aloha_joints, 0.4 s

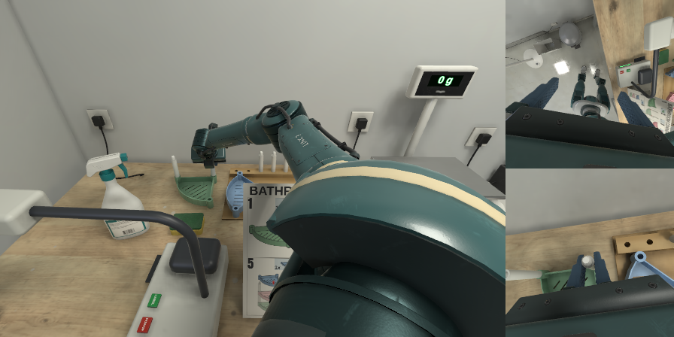R joints 86 56 -117 55 -117 44 76, 590 -621 91, 39 -51 -77, -80 -59 -1, 17. L joints 152 19 -121 79 -34 100 -132, 403 106 516, 0 0 -100, 0 -100 0, 110. Torso joints 502. Base. Head -58 34. Camera 76 -75 568, 43 -70 -57, -85 -52 0
[2.661, 0.336, -2.117, 1.377, -0.589, 1.741, -2.310, 1.00, 1.506, 0.969, -2.048, 0.953, -2.036, 0.776, 1.326, 0.15, 0.502, 0.000, 0.000, 0.000, -1.020, 0.601]

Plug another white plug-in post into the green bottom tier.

[2.660, 0.335, -2.117, 1.375, -0.589, 1.742, -2.310, 1.00, 1.496, 0.963, -2.047, 0.942, -2.033, 0.769, 1.325, 0.00, 0.502, 0.000, 0.000, 0.000, -1.018, 0.601]
